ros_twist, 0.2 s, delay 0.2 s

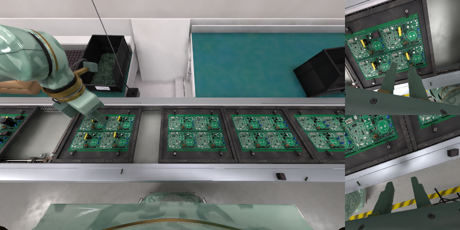R 250 -760 148, 0 0 -100, -11 -99 0, 34. L 404 239 174, 0 0 -100, -48 -88 0, 23. Base. Head 0 57. Camera 213 0 493, 54 0 -84, 0 -100 0

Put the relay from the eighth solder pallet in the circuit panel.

right_twist: {linear: {x: 0.000, y: 0.000, z: 0.000}, angular: {x: 0.00, y: 0.00, z: 0.00}}
right_gripper: {position: 0.034}
left_twist: {linear: {x: 0.000, y: 0.000, z: 0.000}, angular: {x: 0.00, y: 0.00, z: 0.00}}
left_gripper: {position: 0.023}
cmd_vel: {linear: {x: 0.001, y: -0.188}, angular: {z: -0.01}}
head: {pan: 0.00, tilt: 0.00}
